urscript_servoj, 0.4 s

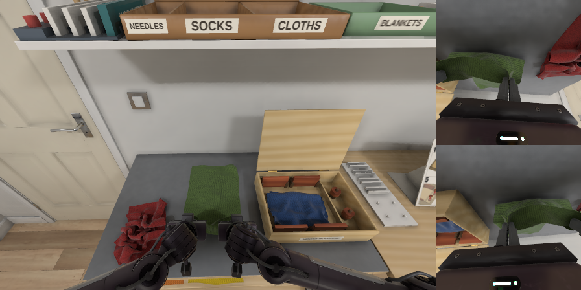R joints 24 38 -74 119 13 -79 65, 422 -56 918, 59 0 -81, 0 100 0, 2. L joints 14 40 -66 122 25 -75 47, 425 90 921, 59 0 -81, 0 100 0, 2. Torso joints 829. Base. Head 0 42. Camera 137 0 1547, 74 0 -67, 0 -100 0
servoj([0.4130, 0.6632, -1.2903, 2.0805, 0.2223, -1.3802, 1.1309]) # right
rq_move(250) # right
servoj([0.2427, 0.7037, -1.1509, 2.1227, 0.4414, -1.3158, 0.8260]) # left
rq_move(250) # left
set_torso([0.829])
set_base([0.000, 0.000, 0.0000])
set_head([-0.0009, 0.7338])

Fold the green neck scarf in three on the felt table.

servoj([0.4395, 0.6353, -1.1981, 2.0764, 0.1946, -1.3893, 1.0806]) # right
rq_move(255) # right
servoj([0.2582, 0.6573, -1.0361, 2.1167, 0.3886, -1.3271, 0.7775]) # left
rq_move(255) # left
set_base([0.000, 0.000, -0.0002])
